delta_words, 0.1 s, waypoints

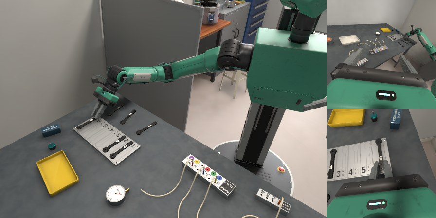R -305 687 820, -47 71 -52, -74 0 67, 15. L 465 459 526, -95 29 -8, -10 -5 99, 110. Base. Camera 721, 0 62 78, 100 0 0

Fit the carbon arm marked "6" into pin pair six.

R down 3 near 1 tipnear 1 close 15 L right 0 tipaway 0 B500500500
